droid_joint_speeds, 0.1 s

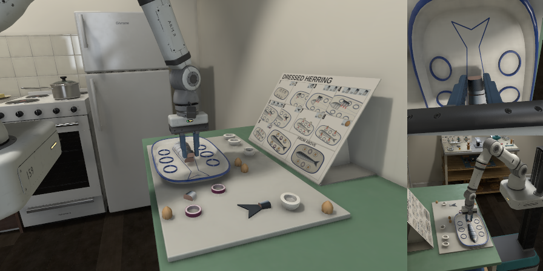R joints -23 46 112 0 21 114, 510 189 57, 1 0 -100, -100 2 -1, 27. Torso joints 590. Camera 350 -506 327, 27 92 -29, 95 -29 -4

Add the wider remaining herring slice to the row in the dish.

[-0.01, 0.15, -0.04, 0.01, -0.11, 0.00, 0.76, 0.000]
